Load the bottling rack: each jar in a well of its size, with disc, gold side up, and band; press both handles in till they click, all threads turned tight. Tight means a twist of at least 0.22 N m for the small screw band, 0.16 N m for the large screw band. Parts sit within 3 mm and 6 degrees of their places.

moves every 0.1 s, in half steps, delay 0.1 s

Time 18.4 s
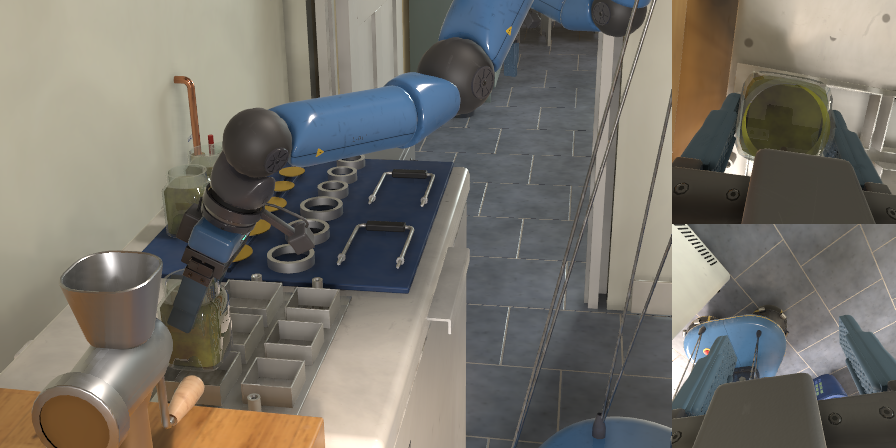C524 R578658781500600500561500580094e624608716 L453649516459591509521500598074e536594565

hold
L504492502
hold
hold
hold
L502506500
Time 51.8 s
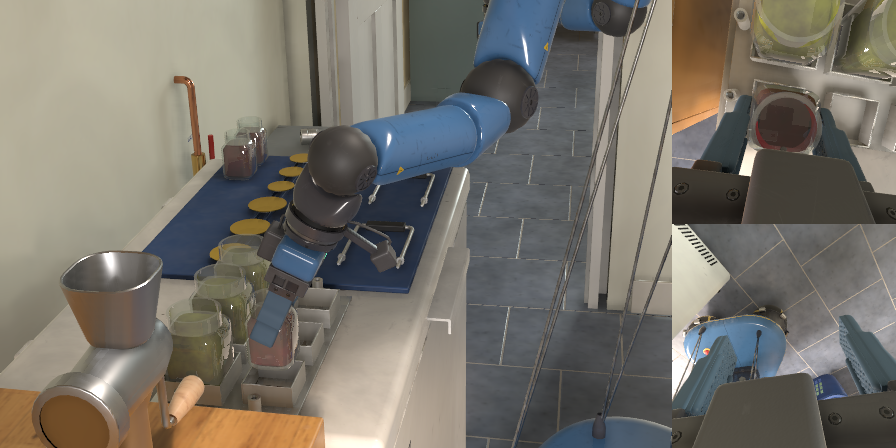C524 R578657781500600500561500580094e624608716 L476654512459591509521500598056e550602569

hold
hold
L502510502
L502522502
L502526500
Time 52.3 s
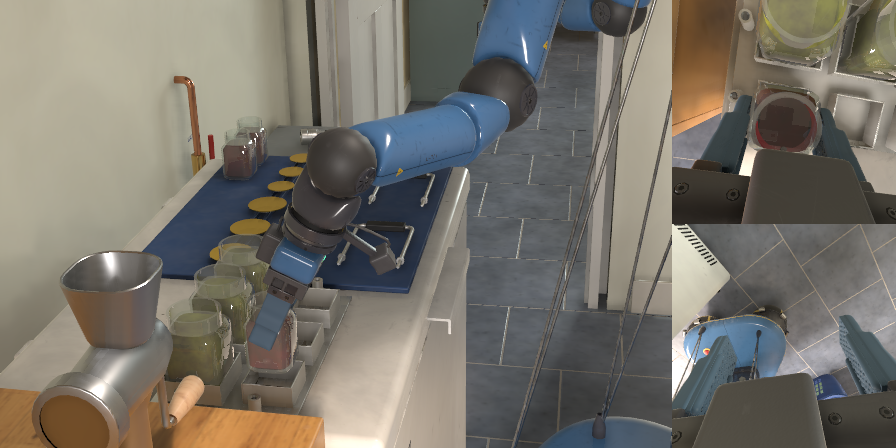C524 R578658781500600500561500580094e624608716 L476655511459591509521500598056e550602569

L500528500
L500526500500500502500
L502522500
L504514500
L502506500
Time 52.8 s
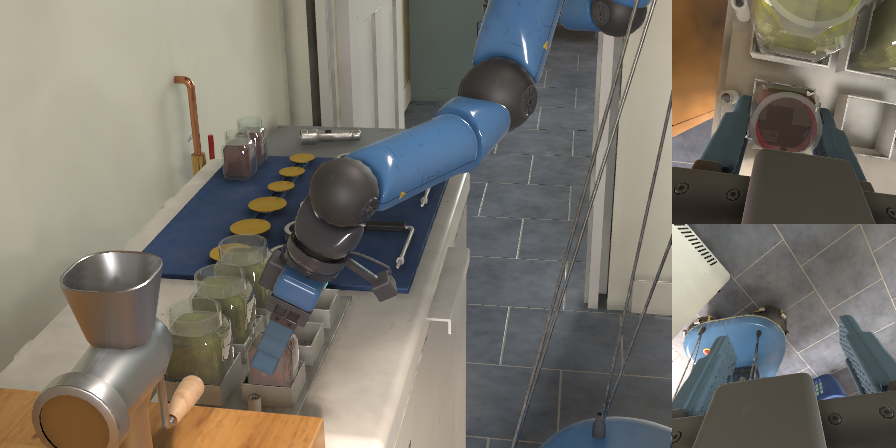C524 R578658781500600500561500580094e624608716 L476663511458590509521500598056e550602569

hold
L502498500
hold
hold
L500500500500500500512
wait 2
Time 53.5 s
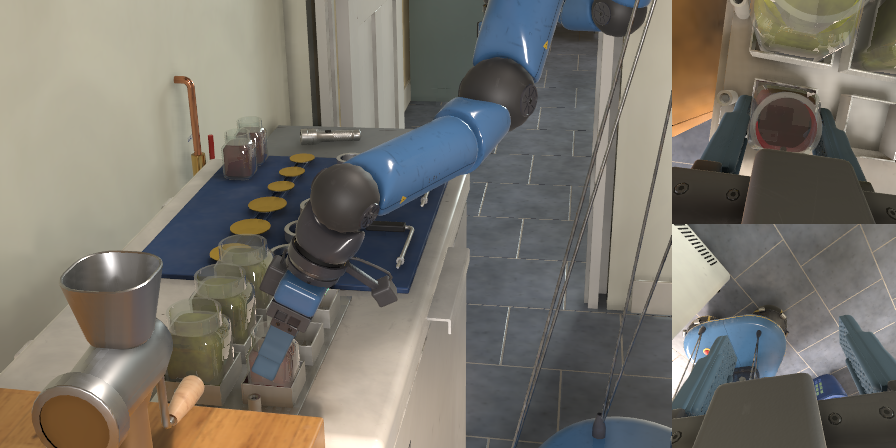C524 R579658781500600500561500580094e624608716 L476664511458590509521500598056e550602569

hold
hold
hold
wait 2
L508484498
L516466499500500500496
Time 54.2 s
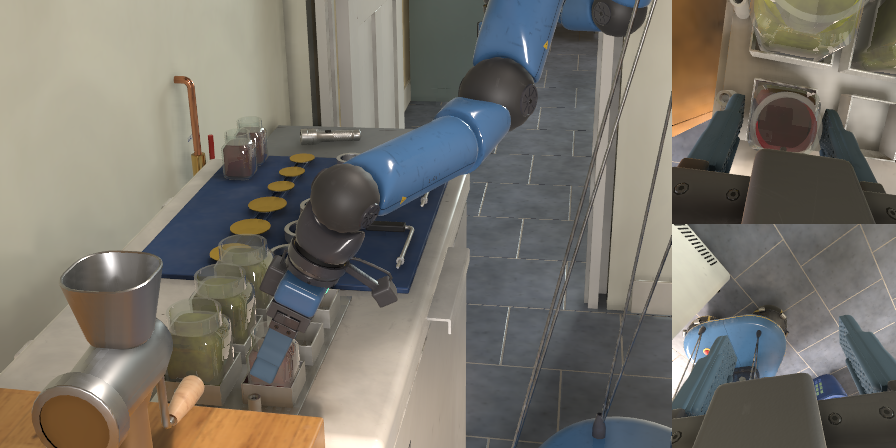C524 R579658781500600500561500580094e624608716 L476664511458590509521500598068e550602569

L522452503498500500500
L521442511496500500500
L510440545490498501500
L495446582484498503500
L488464609486498501500
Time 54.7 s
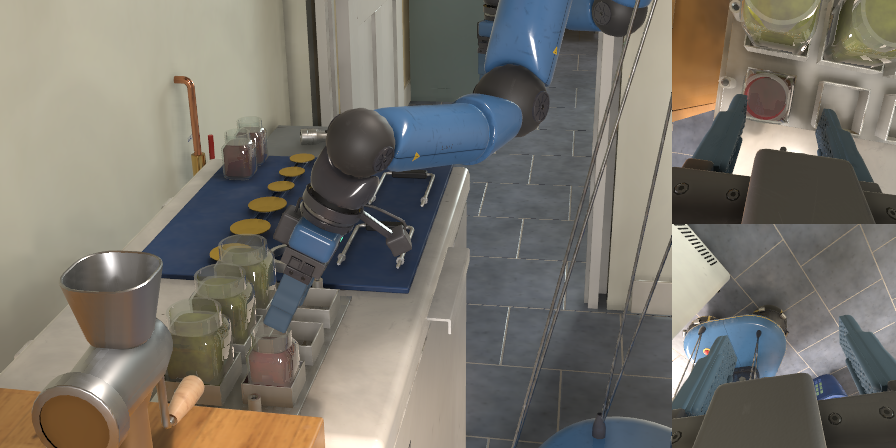C524 R579657781500600500561500580094e624608716 L480649518457590502520507598064e555606575

L483478623
L481488627
L481494625502502498500
L481498625
L481498627504502498500
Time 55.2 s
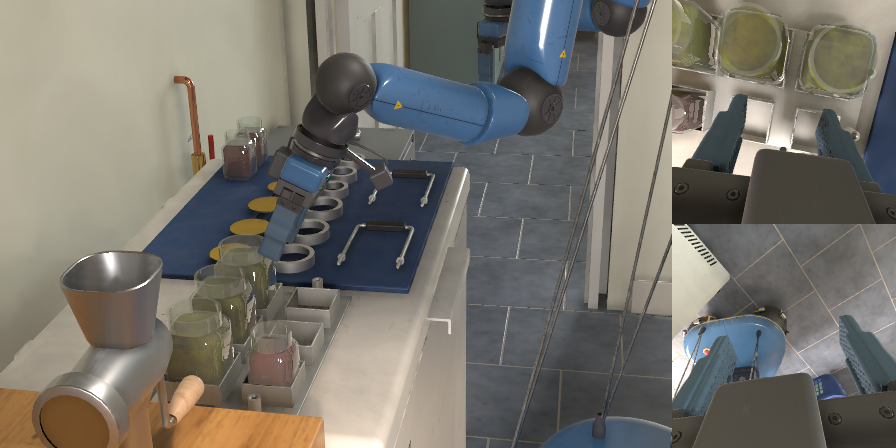C524 R579658781500600500561500580094e624608716 L476644552458591498519511597064e564612594

L481498627506502498500
L481500627506502498500
L481500627504502498500
L481500627504504498500
L481500627506504498500
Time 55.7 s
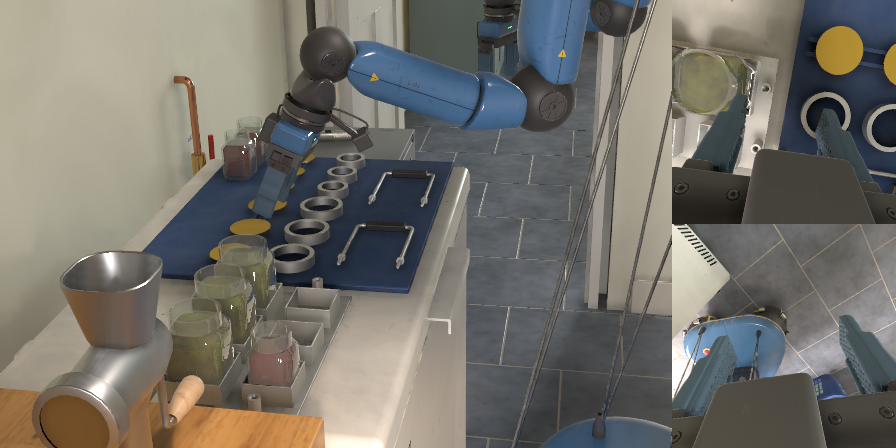C524 R579658781500600500561500580094e624608716 L471644587460592501521508597064e569613602

L481500627
L481498627504502500500
L481498627506502500500
L481500627
L481500627504502500500
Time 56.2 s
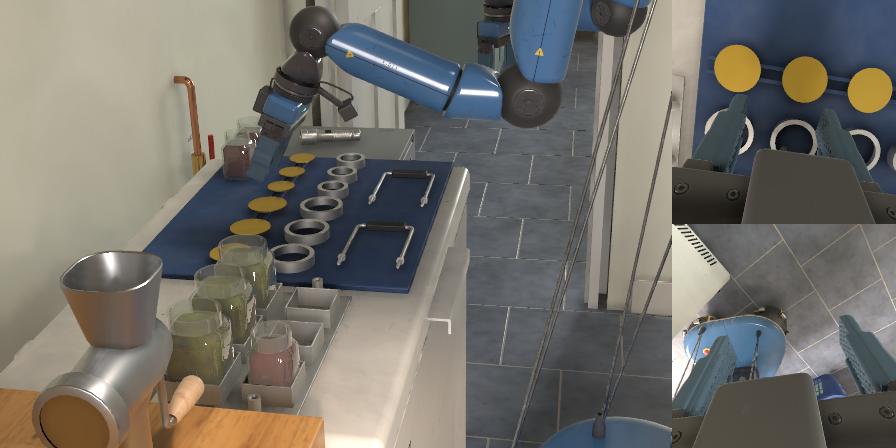C524 R579658781500600500561500580094e624608716 L466644622460592505522504597064e566613605

L481498627504502500500
L481498627504502500500
L481498627504500500500
L481500627504500500500
L481500627504500502500
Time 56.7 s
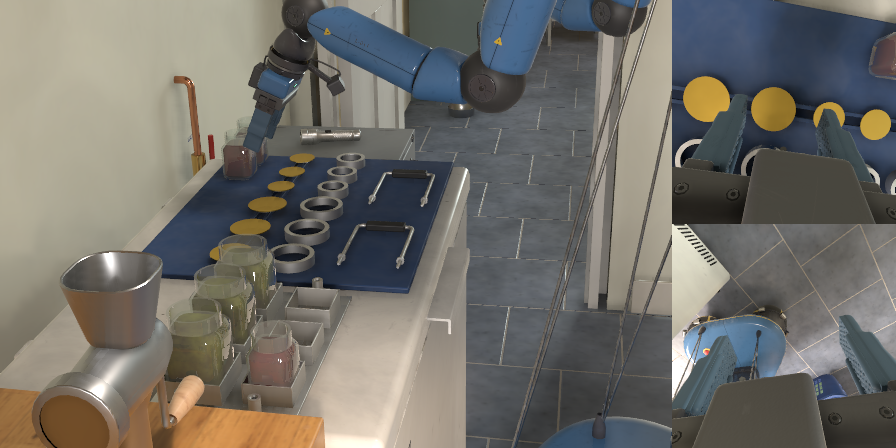C524 R579658781500600500561500580094e624608716 L461643657460591507522502597064e554610615

L481500625
L481502619
L482506609504498500500
L486506579
L489504547502500502500
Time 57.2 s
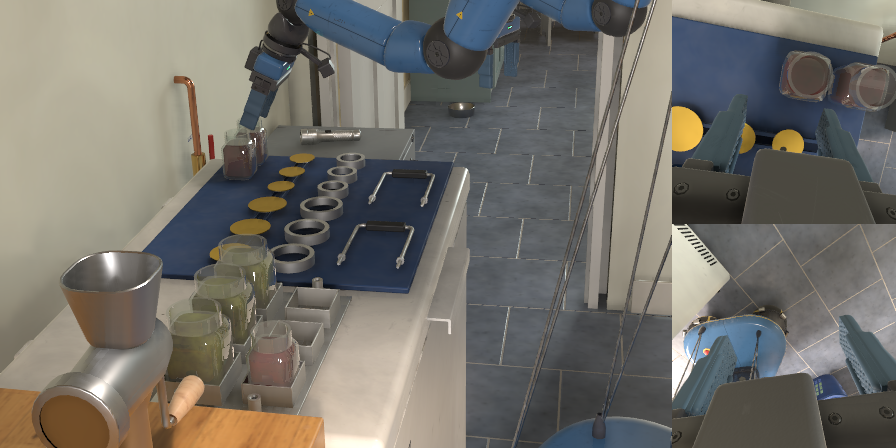C524 R579658781500600500561500580094e624608716 L456645690459591509521500598064e542601633

L495502522
hold
hold
hold
L494510502
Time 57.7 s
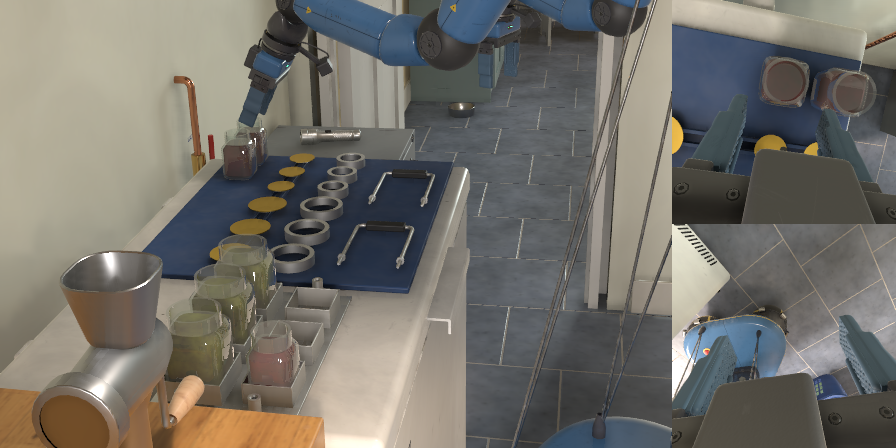C524 R579658781500600500561500580094e624608716 L455645694458591509521500598064e540599637

L486524503
L480536503
L478542503
L480544503
L482540503
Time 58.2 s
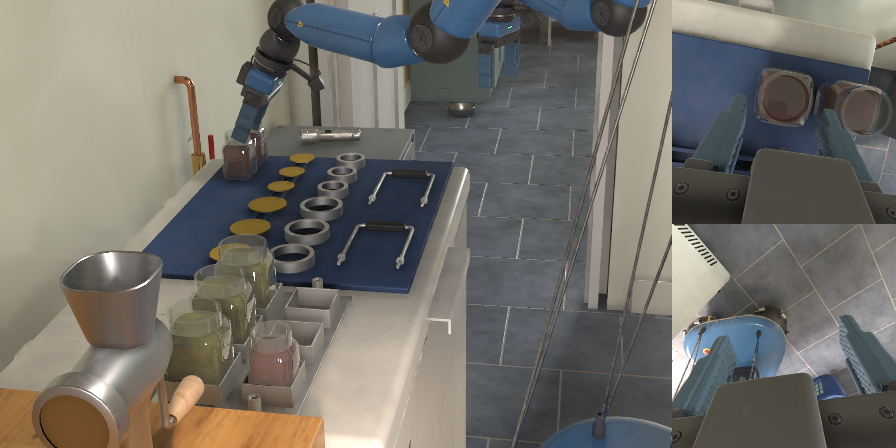C524 R578658781500600500561500580094e624608716 L451654695459591509521500598064e537597638

L486534501
L488526501
L492516502
L496508502
L498504500
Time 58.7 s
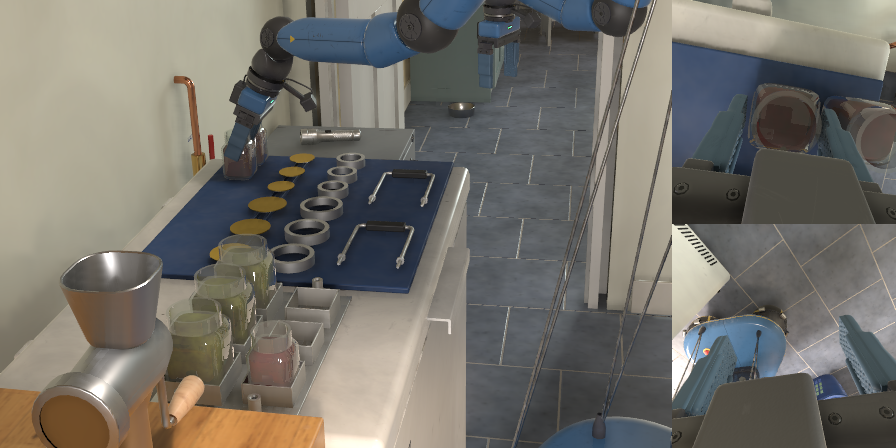C524 R578658781500600500561500580094e624608716 L447662695459591509521500598064e532593641

hold
hold
L502500500500500500480
hold
L500500500
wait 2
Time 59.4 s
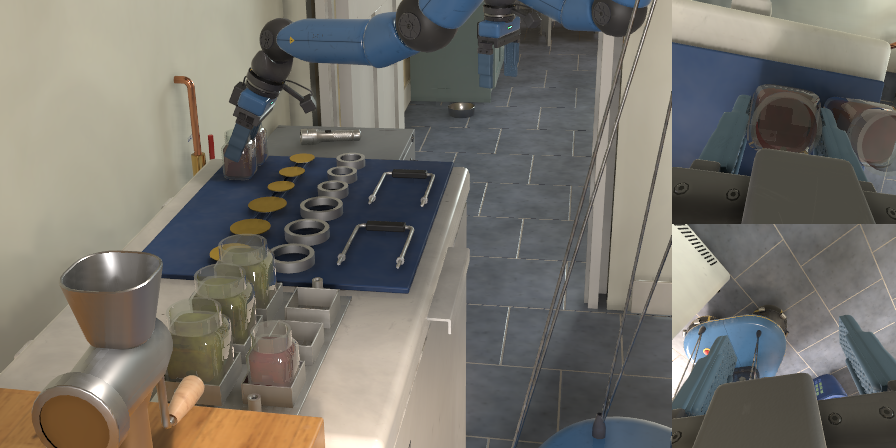C524 R579658781500600500561500580094e624608716 L447662695458591509521500598056e532592641

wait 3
L500488500
L500474498
L503456488
L510446470
L519458441
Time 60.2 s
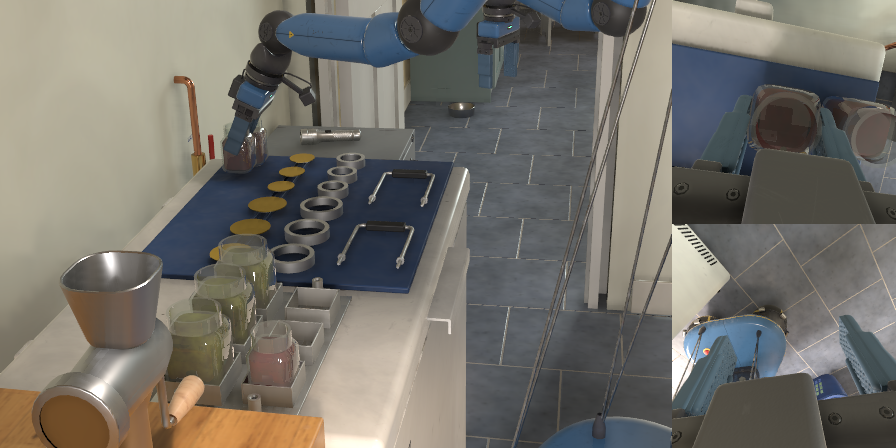C524 R578658781500600500561500580094e624608716 L447657694459591509521500598056e533594639

L527478415
L532490402
L532492400
L532494400500498500500
L534496400
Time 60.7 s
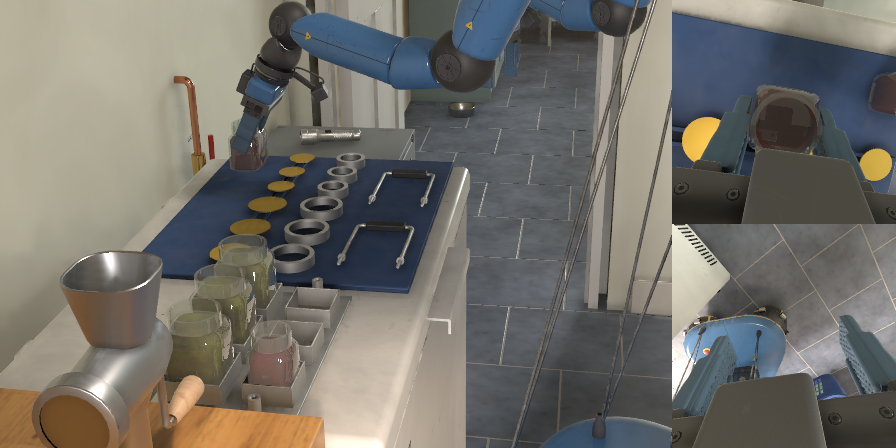C524 R578658781500600500561500580094e624608716 L454651672459591509521499598056e546606624

L534496400
L534496400498498500500
L532496400498496502500
L532498400
L534498400500496500500
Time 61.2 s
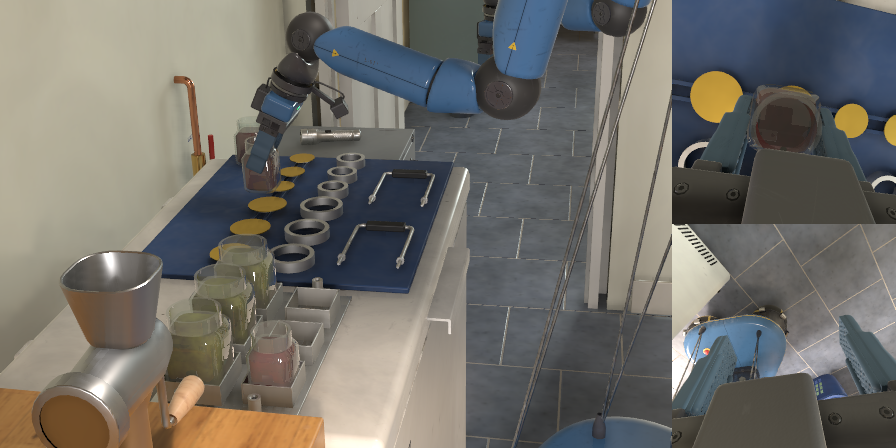C524 R578658781500600500561500580094e624608716 L463650644458590508519500598056e561612610

L534496400
L534496400498496500500
L534498402498496500500
L534498402500496500500
L532496400500494500500
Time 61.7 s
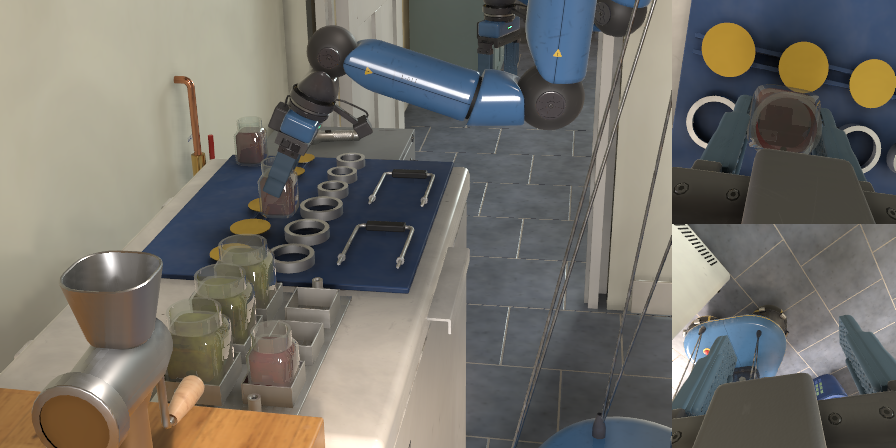C524 R578658781500600500561500580094e624608716 L472650617458591507517500599056e574614604

L532496400498494500500
L532496402498494500500
L530496399500494500500
L528496399
L522496399498496500500
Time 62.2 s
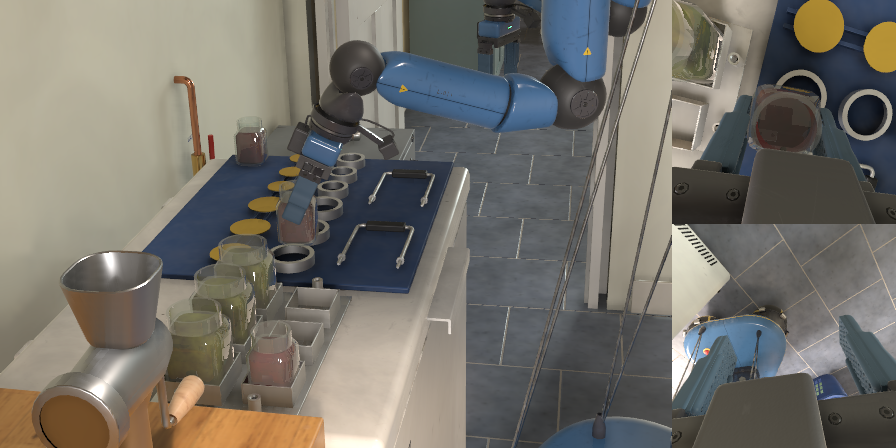C524 R578658781500600500561500580094e624608716 L481649589458591506512499599056e581614605

L516498397
L510500396498500500500
L502500396500504500500
L494502395500508500500
L490504397498508500500
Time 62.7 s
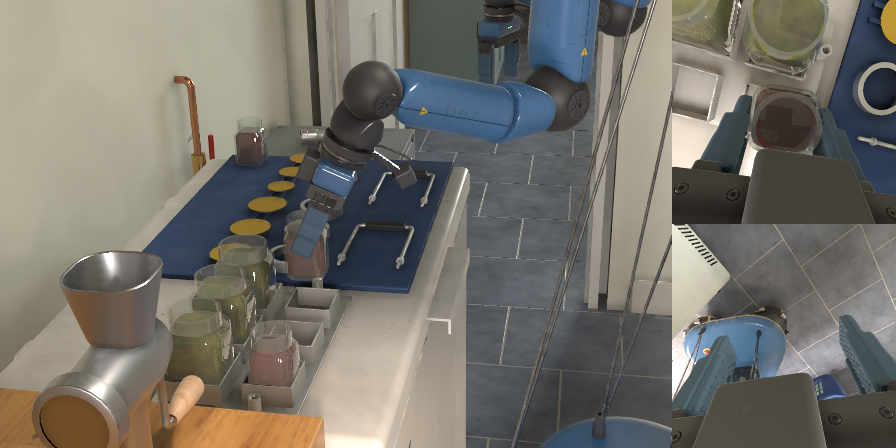C524 R579658781500600500561500580094e624608716 L484650560458590506512499599056e574614601

L487510407498508500500
L488512421498510500500
L493510444
L498506468500504500500
L499500486
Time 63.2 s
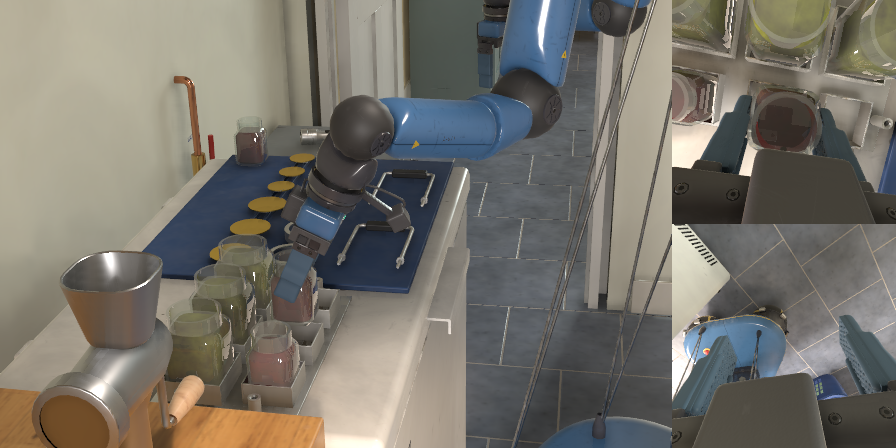C524 R578657781500600500561500580094e624608716 L481653537458591509520500598056e562611588

hold
hold
hold
L502510500
L502522500
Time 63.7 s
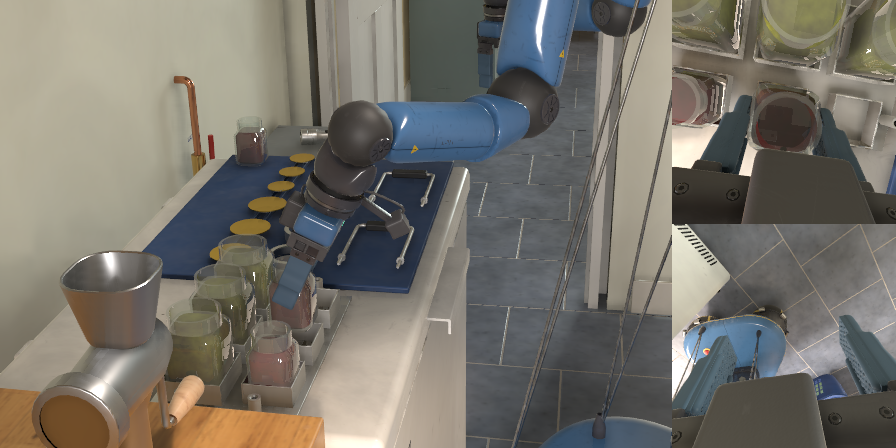C524 R578658781500600500561500580094e624608716 L481653535459591509521500598056e561610586

L502528500
L502528502
L502526502
L502524500
L502516500
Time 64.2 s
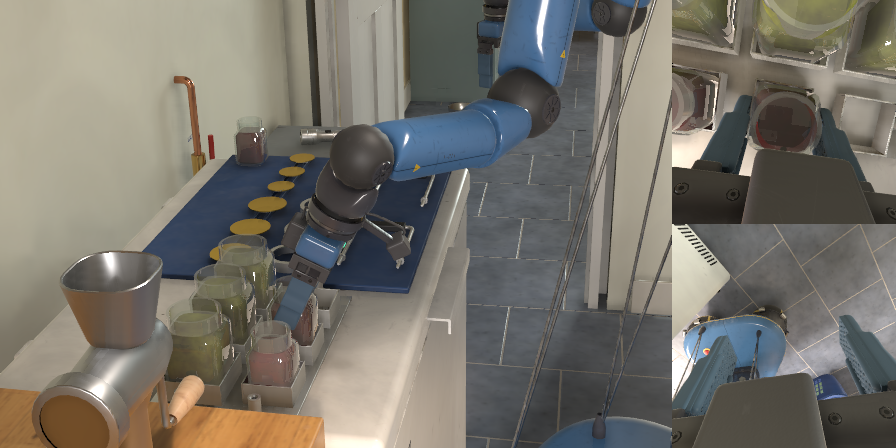C524 R578658781500600500561500580094e624608716 L481661535459591509521500598056e561611587

L500506500
hold
hold
L502500500500500500512
hold
hold
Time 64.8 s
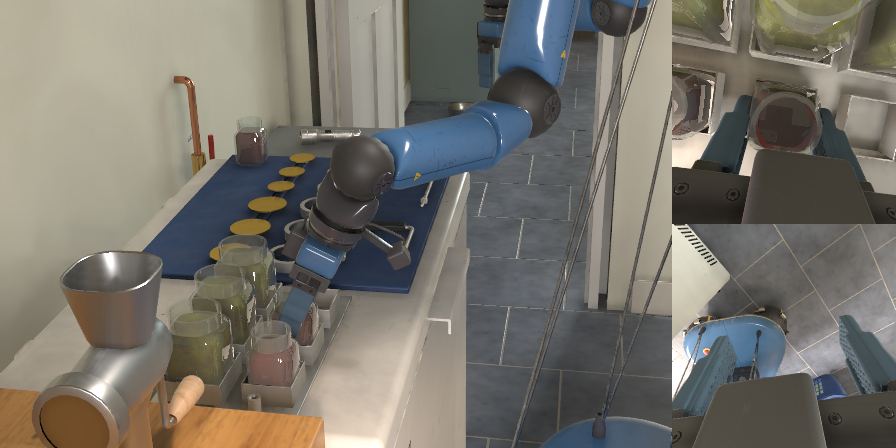C524 R579658781500600500561500580094e624608716 L481664535458590509521500598056e561611587

hold
hold
hold
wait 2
L506486498
L514468499500500500496
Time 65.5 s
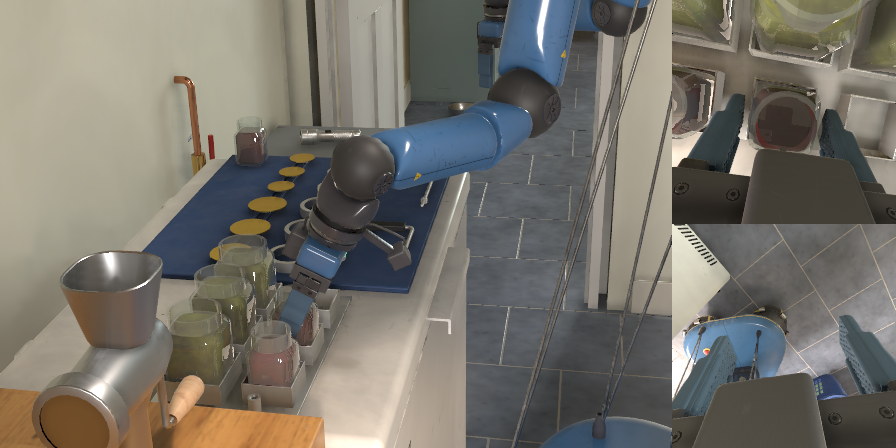C524 R579658781500600500561500580094e624608716 L481663535459591509521500598068e561611587

L520452501498500500500
L522442509496500502500
L512442541490498503500
L500448576484496503500
L488464604488498501500
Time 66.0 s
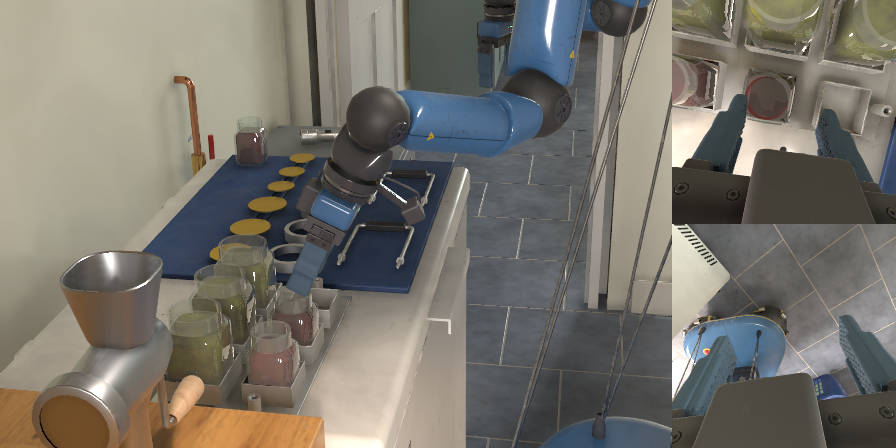C524 R579657781500600500561500580094e624608716 L485649541457590503520506598064e566612592

L483478617494500502500
L481488623
L483494623502502500500
L483498621506504498500
L481500621
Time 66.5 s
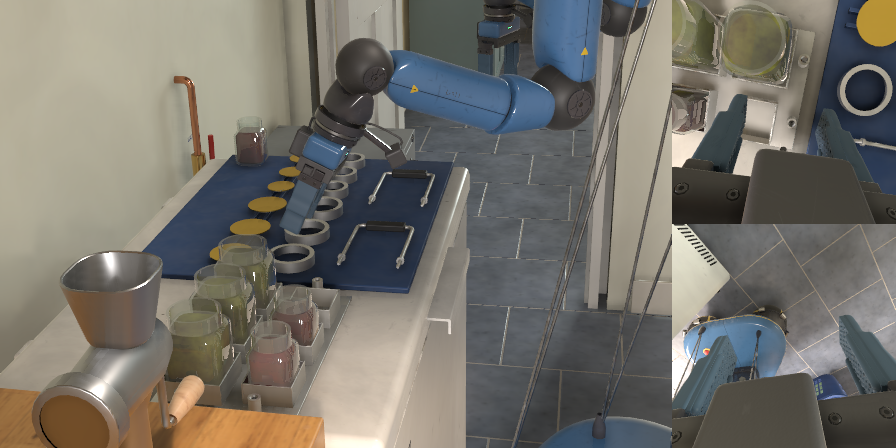C524 R579658781500600500561500580094e624608716 L481645574457590499520511597064e577614604

L481500623506504500500
L481498625506504500500
L481498625506504500500
L481500625
L481500623506502500500
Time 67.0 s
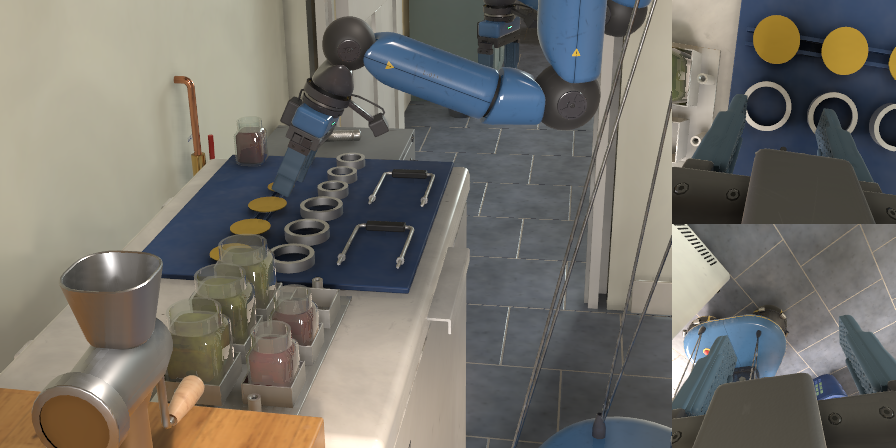C524 R579658781500600500561500580094e624608716 L476644608457590504522507597064e579614604

L479500623506502502500
L481500625506502502500
L481498625
L481498623504502500500
L481498625504502502500
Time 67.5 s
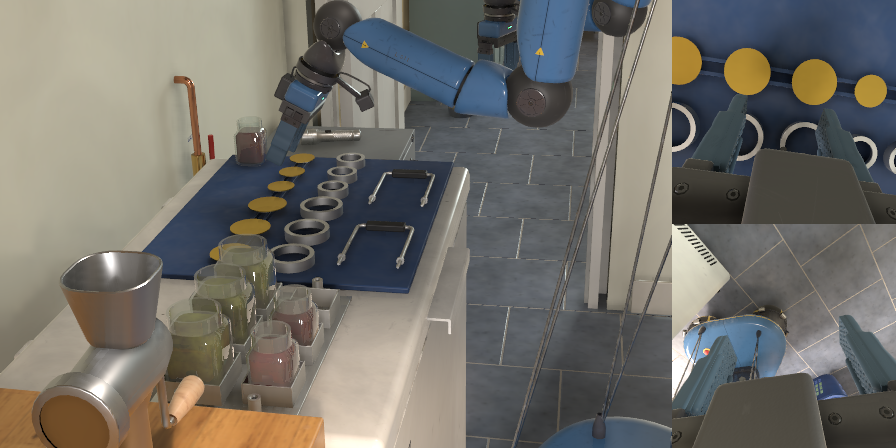C524 R579658781500600500561500580094e624608716 L471644642456589507523504597064e569613607

L481498625504502502500
L481498623504500502500
L481500623504500502500
L481500623504500502500
L481498623504500502500
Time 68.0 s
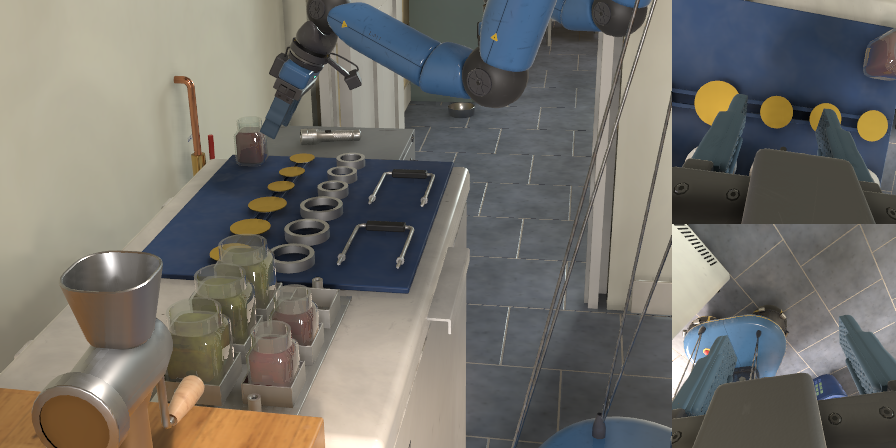C524 R579658781500600500561500580094e624608716 L466644677454588509523502597064e556610620

L481500621504498502500
L482502615502498504500
L482504603502500504500
L486504575
L489502545502500500500
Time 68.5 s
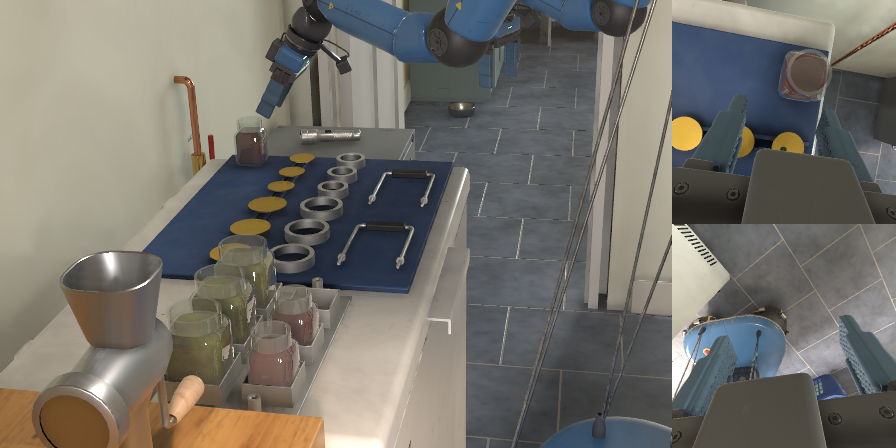C524 R579658781500600500561500580094e624608716 L461645707451587510521501598064e544599641

L495502520
hold
L500498500
L500498500
L500502500
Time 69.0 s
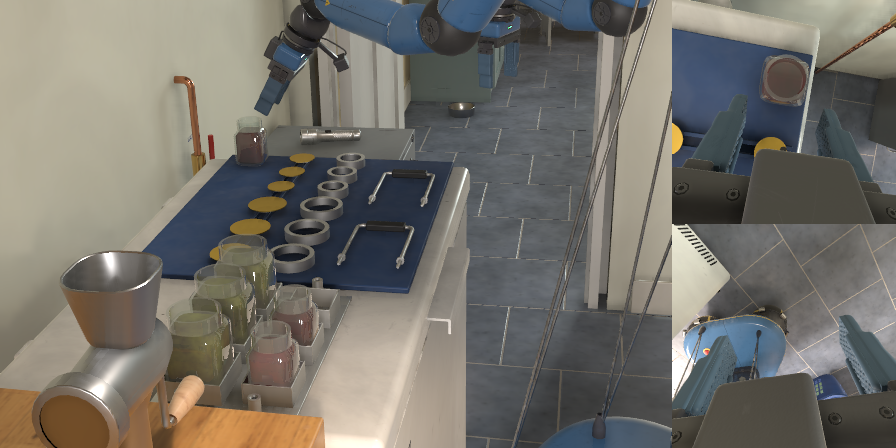C524 R579658781500600500561500580094e624608716 L461645712451587510521500598064e542595645

L492512502
L484522503
L478530503
L476538503
L476540505
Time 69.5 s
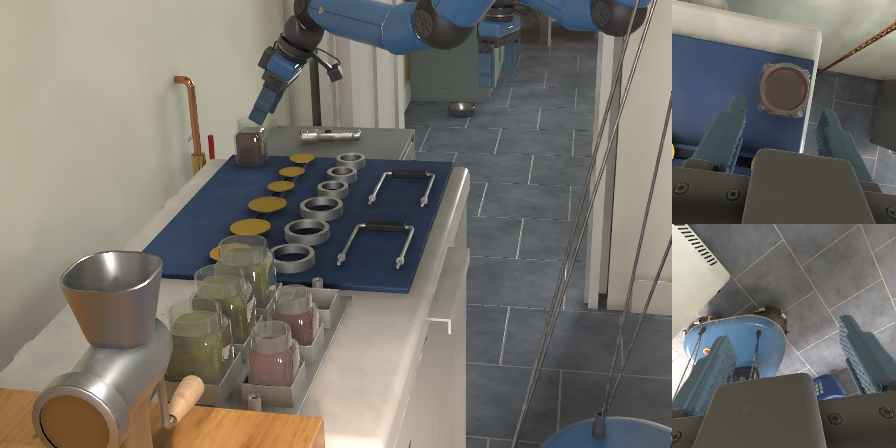C524 R579658781500600500561500580094e624608716 L457651712452587510521500598064e539593647

L478538505
L482530503
L486524503
L492516502
L496508500500500500480
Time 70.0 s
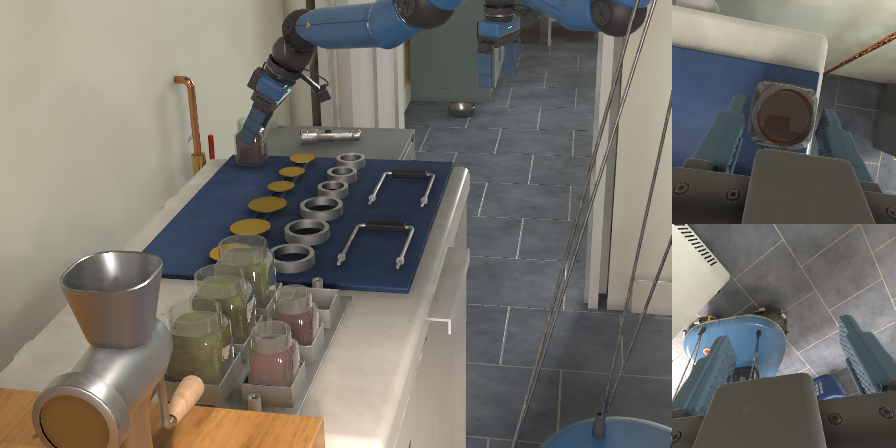C524 R578658781500600500561500580094e624608716 L451660714451587510521500598064e533586652

L498502500
L498502500
hold
hold
hold
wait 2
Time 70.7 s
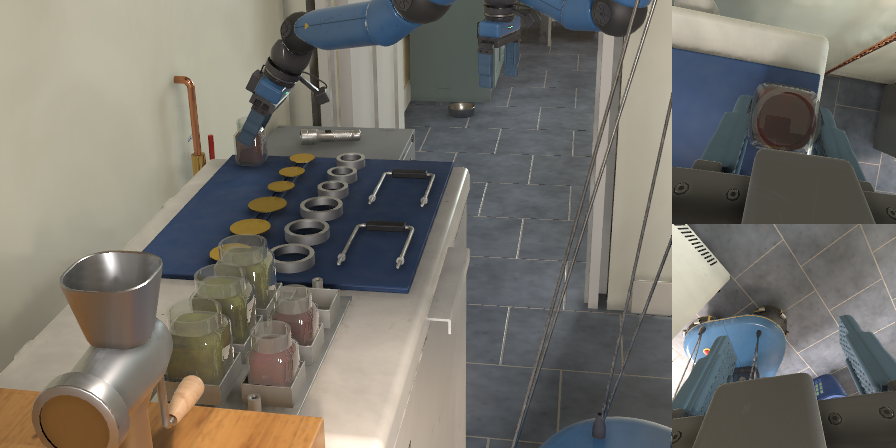C524 R579658781500600500561500580094e624608716 L451661714451587510521500598056e531584653

L500488500
L500474496
L503456486
L510446468
L516458437502502502500
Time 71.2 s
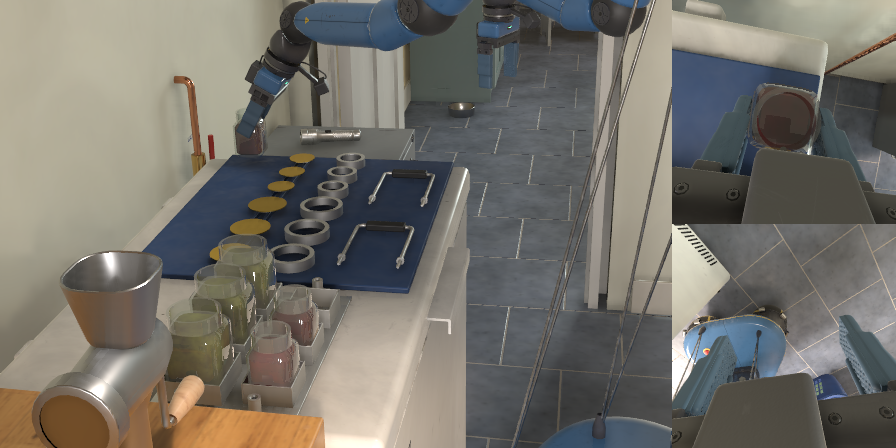C524 R578658781500600500561500580094e624608716 L451655711452587510521500598056e534588650

L521478409502504500500
L526490397500506500500
L526494395
L524496395498504502500
L524496397498504502500
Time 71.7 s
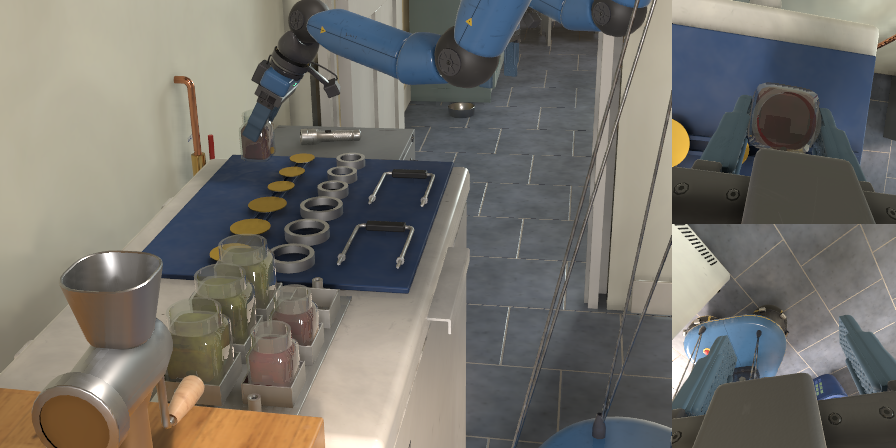C524 R578658781500600500561500580094e624608716 L458650686452587513525500597056e546604630

L526496397500504500500
L528498395500504500500
L526498395500504500500
L526496395
L526496397500502502500
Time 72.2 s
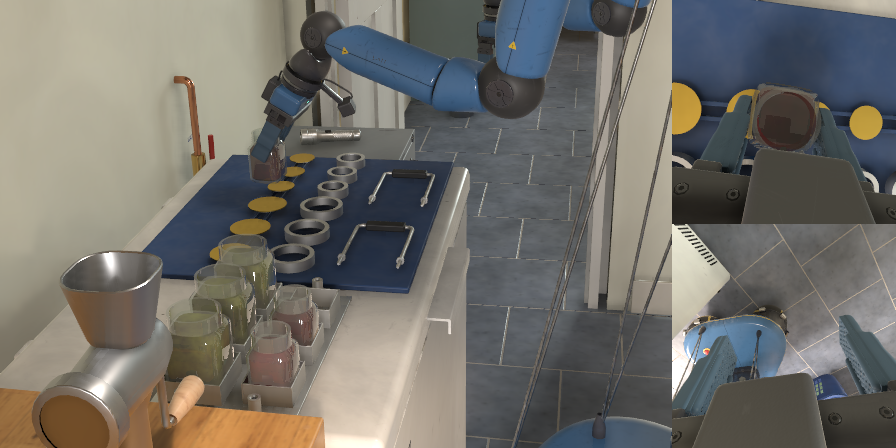C524 R578658781500600500561500580094e624608716 L464650657453587515529499596056e561612613

L526498397
L526498397498502500500
L526496397
L526496397
L528498395
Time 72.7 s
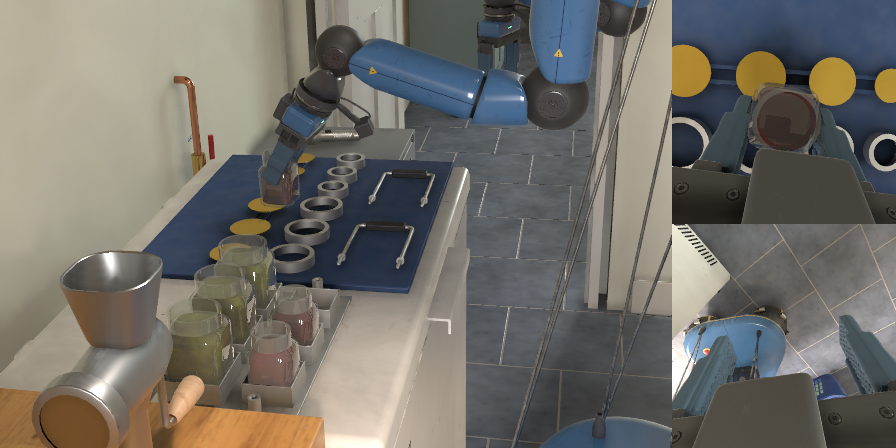C524 R578658781500600500561500580094e624608716 L472649628453587516531500595056e575614604

L528498395
L526496397500498500500
L526496397
L528498397498496500500
L526498395498494500500
